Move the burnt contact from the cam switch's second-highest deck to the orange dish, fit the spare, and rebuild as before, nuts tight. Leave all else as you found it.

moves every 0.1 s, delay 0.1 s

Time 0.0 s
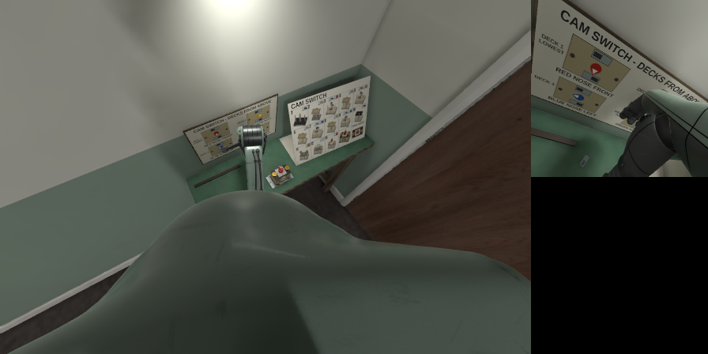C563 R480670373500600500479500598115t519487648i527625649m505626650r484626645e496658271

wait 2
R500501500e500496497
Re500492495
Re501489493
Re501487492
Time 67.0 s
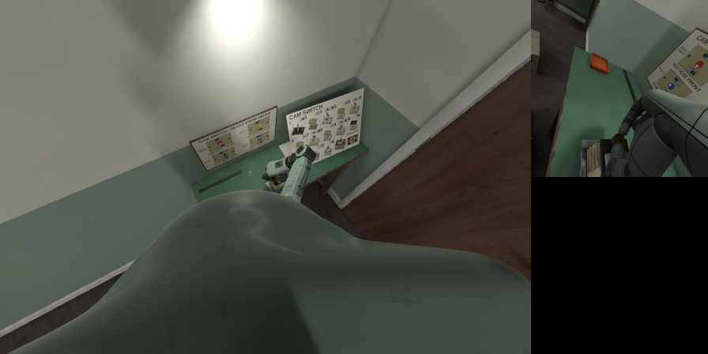C563 R513721357497600500400497506008t523537628i524575630m508554575r487552567e513653282

R501501499500527500500t500498500i500501500
R501501500500535500500t500498500i500501500
R501501499500538500500t500497500i499502500
R501500499500539500500
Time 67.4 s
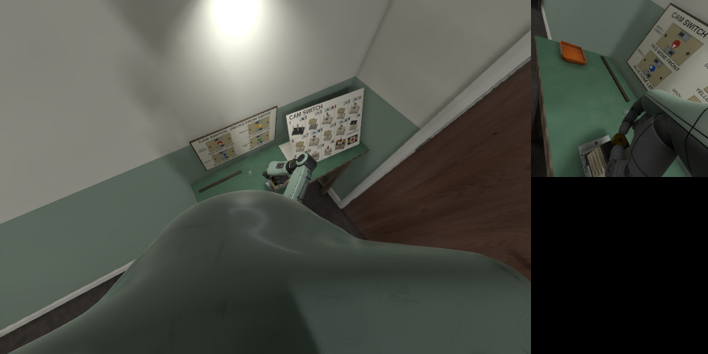C563 R514721357497600501410497544011t523536628i524577631m508554575r487552567e509658270

R500500499501538499500
R500500498501536499500i500501500m500499504r500499504
R500500498501534500500m500498508r500499506
R500500499501531500500m500498509r500499506
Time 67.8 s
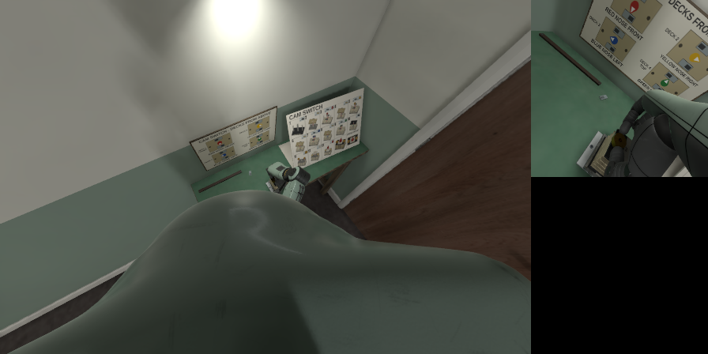C563 R514722357498600502449498586014t523533628i523579631m508554576r487551568e502661253

R500500500501528499500t499500501m500499508r500499507
R500500500501526499500m500500506r500499506
R499500499501524500500r500499505
R499500499500523500500
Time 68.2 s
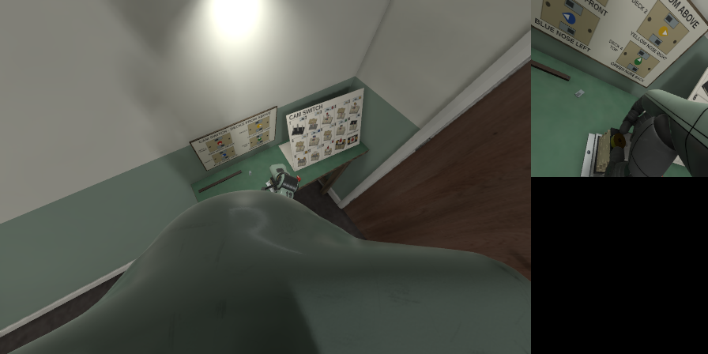C563 R514722357499600502491498600013t522533629i523579631m508552587r487549577e498661243

R499499499500523499500r500499501
R500499500500522499500
R500500500500522500500m500500501
R499501499500523500500
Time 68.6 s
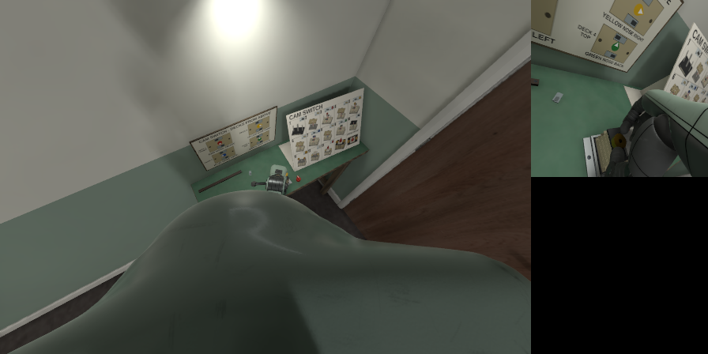C563 R514721356500600502526498597013t522533629i523579631m508552589r487548579e497661240

R499500499500523499500
R500499500500518499500
R500500501500509500500
hold
